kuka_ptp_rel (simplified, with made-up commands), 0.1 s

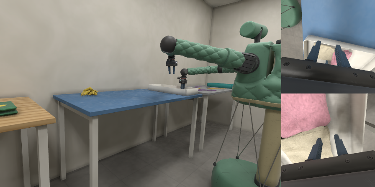R joints 88 41 -96 103 88 -82 -118, 779 -146 842, 0 4 -100, 0 -100 -4, 33. L joints 107 49 -98 111 -75 83 -29, 725 177 1034, 0 -14 -99, 100 1 0, 39. Torso joints 582. Base. Camera -240 1547 1040, 71 -69 -14, -69 -72 4

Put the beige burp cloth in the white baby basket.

R: PTP_REL {A1 -0.35, A2 -0.28, A3 -0.08, A4 -0.47, A5 -0.27, A6 0.27, A7 -0.15}
